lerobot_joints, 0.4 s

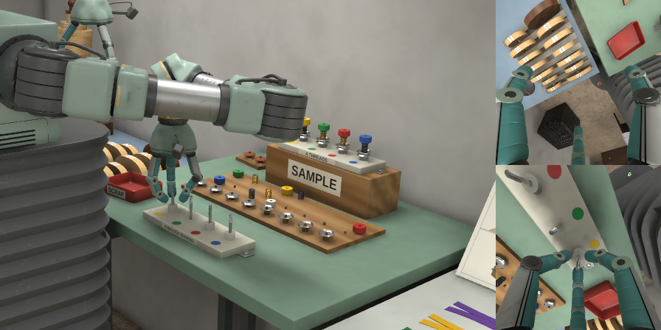R joints 81 36 -87 134 -135 114 120, 347 -129 52, 0 0 -100, -50 87 0, 25, tips 0 -22 147, 17 10 146, -17 9 146. L joints 121 51 -95 120 -104 119 -60, 382 231 260, 0 0 -100, 0 -100 0, 142, tips 0 82 147, 71 -41 147, -71 -41 147. Torso joints 301. Base. Camera -493 -1268 559, 64 70 -30, 75 -66 4
{"right_j1.pos": 81.1, "right_j2.pos": 36.2, "right_j3.pos": -87.4, "right_j4.pos": 134.2, "right_j5.pos": -135.2, "right_j6.pos": 114.3, "right_j7.pos": 120.1, "right_grip.pos": 18, "right_thumb_x.pos": 0.0, "right_thumb_y.pos": -21.6, "right_thumb_z.pos": 146.7, "right_index_x.pos": 17.4, "right_index_y.pos": 9.8, "right_index_z.pos": 146.1, "right_middle_x.pos": -17.5, "right_middle_y.pos": 9.2, "right_middle_z.pos": 146.4, "left_j1.pos": 120.9, "left_j2.pos": 50.7, "left_j3.pos": -94.9, "left_j4.pos": 120.4, "left_j5.pos": -103.9, "left_j6.pos": 118.9, "left_j7.pos": -59.8, "left_grip.pos": 100, "left_thumb_x.pos": 0.0, "left_thumb_y.pos": 82.0, "left_thumb_z.pos": 146.6, "left_index_x.pos": 71.1, "left_index_y.pos": -41.0, "left_index_z.pos": 146.5, "left_middle_x.pos": -71.1, "left_middle_y.pos": -41.0, "left_middle_z.pos": 146.5, "t1.pos": 301.2, "forward.pos": 0.0, "left.pos": 0.0, "turn_left.pos": 0.0}

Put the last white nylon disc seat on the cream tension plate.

{"right_j1.pos": 89.1, "right_j2.pos": 39.5, "right_j3.pos": -87.7, "right_j4.pos": 125.7, "right_j5.pos": -126.7, "right_j6.pos": 112.2, "right_j7.pos": 95.2, "right_grip.pos": 21, "right_thumb_x.pos": 0.0, "right_thumb_y.pos": -23.2, "right_thumb_z.pos": 146.8, "right_index_x.pos": 19.4, "right_index_y.pos": 10.7, "right_index_z.pos": 146.4, "right_middle_x.pos": -20.0, "right_middle_y.pos": 10.7, "right_middle_z.pos": 146.7, "left_j1.pos": 120.8, "left_j2.pos": 50.7, "left_j3.pos": -95.0, "left_j4.pos": 120.4, "left_j5.pos": -104.0, "left_j6.pos": 118.9, "left_j7.pos": -59.8, "left_grip.pos": 100, "left_thumb_x.pos": 0.0, "left_thumb_y.pos": 82.0, "left_thumb_z.pos": 146.6, "left_index_x.pos": 71.1, "left_index_y.pos": -41.0, "left_index_z.pos": 146.5, "left_middle_x.pos": -71.1, "left_middle_y.pos": -41.0, "left_middle_z.pos": 146.5, "t1.pos": 301.2, "forward.pos": 0.0, "left.pos": 0.1, "turn_left.pos": 0.0}
